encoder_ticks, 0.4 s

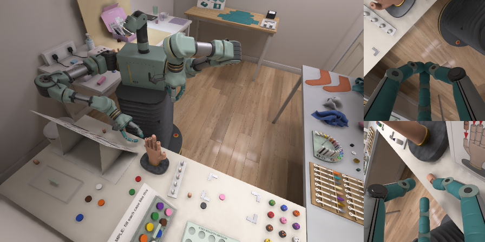R joints 95 30 -109 128 -151 35 48, 430 75 67, 26 78 -57, -18 -54 -82, 32, tips 0 -25 146, 21 12 146, -21 12 146. L joints 145 46 -109 104 -95 128 -107, 375 251 321, -1 0 -100, -46 -89 0, 0, tips 0 8 147, 6 -4 147, -7 -3 147. Torso joints 216. Base. Camera 987 355 844, -68 -7 -73, -16 99 6
3131,2394,809,3501,326,2450,2594,32,0,-25,146,21,12,146,-21,12,146,3700,2572,804,3236,971,3509,833,0,0,8,147,6,-4,147,-7,-3,147,216,0,0,2048

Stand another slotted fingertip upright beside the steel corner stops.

3041,2403,849,3485,310,2477,2521,33,0,-25,146,21,12,146,-21,12,146,3700,2572,804,3236,971,3509,832,0,0,4,145,1,-2,144,-3,0,144,216,0,0,2048
